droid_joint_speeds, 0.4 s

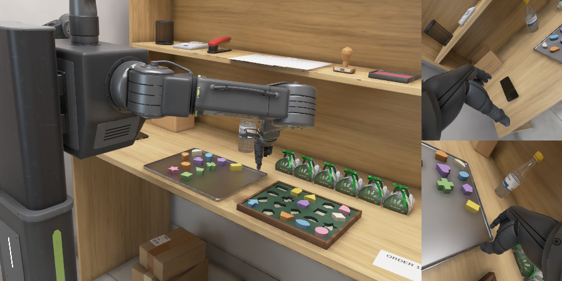R joints 85 46 -108 92 79 -32 11, 570 -162 59, -1 0 -100, 75 66 -1, 23, tips 13 14 105, 12 64 106, 6 37 62, -8 34 55, -18 33 50. L joints -56 71 82 131 83 -81 23, 361 414 281, 0 0 -100, -100 0 0, 81, tips 13 10 103, 18 -89 104, 3 -90 105, -11 -90 102, -24 -88 86. Torso joints 666. Base. Camera -454 -818 552, 72 61 -33, 66 -75 5

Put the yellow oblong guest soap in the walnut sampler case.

[-0.16, -0.41, 0.14, -0.33, 0.32, -0.06, -0.59, 0.71, 0.000, 0.000, 0.000, 0.000, 0.000, 0.000, 0.000, 0.000, 0.000, 0.000, 0.000, 0.000, 0.000, 0.000, 0.000, 0.00, 0.00, 0.00, 0.01, 0.00, 0.00, 0.00, 0.00, 0.000, 0.000, 0.000, 0.000, 0.000, 0.000, 0.000, 0.000, 0.000, 0.000, 0.000, 0.000, 0.000, 0.000, 0.000, 0.000, 0.000, 0.000, 0.000]
